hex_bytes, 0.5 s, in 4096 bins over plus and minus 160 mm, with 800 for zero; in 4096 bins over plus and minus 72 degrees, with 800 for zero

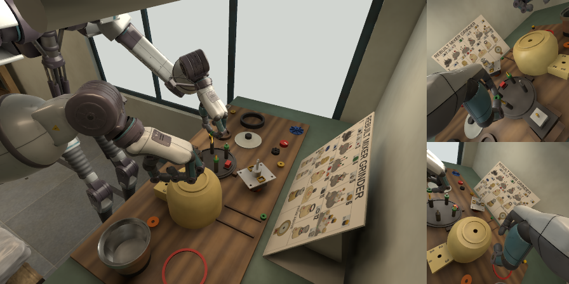R -96 432 392, 0 100 1, 100 0 0, 13, tips 24 35 133, 26 82 135, 9 54 93. L -7 513 693, 0 100 0, -67 0 75, 3, tips 24 -41 133, 27 -72 135, 9 -55 79. Base. Camera 629, -1 62 78, 100 2 0

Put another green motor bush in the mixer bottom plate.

800800800800800800E4280080080080080080080080080081E815865800800800FFF800800800800800800800800800800800800
